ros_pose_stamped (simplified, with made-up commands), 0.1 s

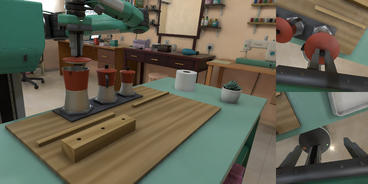R 380 -197 266, 1 0 -100, 0 -100 0, 110. L 436 170 244, 0 0 -100, 31 -95 0, 14. Base. Camera 1099 -144 337, -69 65 -31, 67 74 6
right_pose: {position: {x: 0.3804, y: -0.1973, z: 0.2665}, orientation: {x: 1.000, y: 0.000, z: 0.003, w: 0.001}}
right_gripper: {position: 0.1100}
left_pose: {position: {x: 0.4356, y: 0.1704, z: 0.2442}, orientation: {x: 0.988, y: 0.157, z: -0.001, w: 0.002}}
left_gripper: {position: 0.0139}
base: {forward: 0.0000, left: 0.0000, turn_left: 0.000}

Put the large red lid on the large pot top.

left_pose: {position: {x: 0.4319, y: 0.1692, z: 0.2345}, orientation: {x: 0.988, y: 0.157, z: -0.001, w: 0.001}}
left_gripper: {position: 0.0101}
